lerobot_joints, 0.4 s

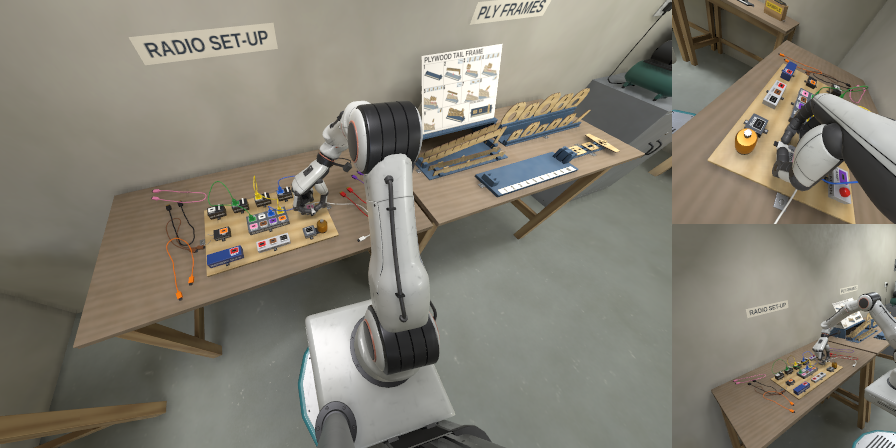R joints 3 37 91 -118 -89 95, 561 91 39, -22 -3 -97, -10 99 -1, 0, tips 25 51 155, 26 80 156, 9 64 89, -14 61 79, -31 59 72. Torso joints 508. Base. Camera 13 139 715, 57 -14 -81, -25 -97 0
{"j1.pos": 3.2, "j2.pos": 36.6, "j3.pos": 90.7, "j4.pos": -118.1, "j5.pos": -89.2, "j6.pos": 95.2, "grip.pos": 0, "thumb_x.pos": 24.8, "thumb_y.pos": 50.7, "thumb_z.pos": 154.9, "index_x.pos": 26.4, "index_y.pos": 80.2, "index_z.pos": 156.4, "middle_x.pos": 9.2, "middle_y.pos": 64.0, "middle_z.pos": 88.8, "ring_x.pos": -14.2, "ring_y.pos": 60.8, "ring_z.pos": 79.4, "little_x.pos": -31.1, "little_y.pos": 59.2, "little_z.pos": 72.1, "t1.pos": 507.8, "forward.pos": 0.0, "left.pos": 0.0, "turn_left.pos": 0.0}

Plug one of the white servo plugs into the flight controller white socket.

{"j1.pos": 3.1, "j2.pos": 38.0, "j3.pos": 90.5, "j4.pos": -118.4, "j5.pos": -88.0, "j6.pos": 94.1, "grip.pos": 0, "thumb_x.pos": 24.8, "thumb_y.pos": 56.7, "thumb_z.pos": 153.0, "index_x.pos": 27.4, "index_y.pos": 73.2, "index_z.pos": 152.4, "middle_x.pos": 9.2, "middle_y.pos": 64.0, "middle_z.pos": 88.7, "ring_x.pos": -14.7, "ring_y.pos": 60.5, "ring_z.pos": 79.3, "little_x.pos": -30.6, "little_y.pos": 59.1, "little_z.pos": 72.3, "t1.pos": 507.8, "forward.pos": 0.1, "left.pos": -0.1, "turn_left.pos": 0.0}
